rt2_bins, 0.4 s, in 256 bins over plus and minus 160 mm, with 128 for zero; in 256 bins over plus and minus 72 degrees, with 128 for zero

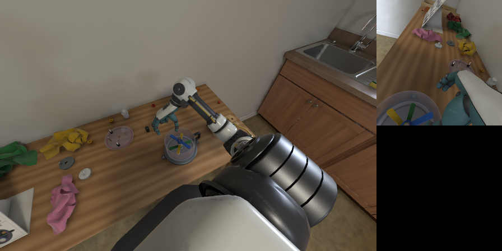R 399 -251 137, -27 17 -95, 56 83 -2, 70, tips 15 5 124, 23 89 125, 6 92 125, -10 40 66, -21 39 59. Base. Head -43 53. Camera 45 -57 690, 44 -41 -80, -68 -73 0

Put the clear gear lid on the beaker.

0 189 164 116 122 119 122 110 128 131 128 128 125 128 128 123 128 128 128 128 128 128 128 128 128 128 128 128
